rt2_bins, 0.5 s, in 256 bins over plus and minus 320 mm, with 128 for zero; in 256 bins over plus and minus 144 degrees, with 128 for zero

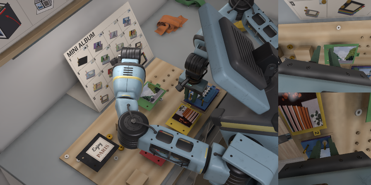R 400 -83 34, 1 -1 -100, 100 1 1, 26. L 587 92 102, 1 2 -100, -27 -96 -2, 27. Base. Camera 15 846 1224, 37 -53 -76, -82 -58 0

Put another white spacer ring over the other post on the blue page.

0 128 128 137 128 128 128 192 130 140 127 128 128 129 192 128 128 128
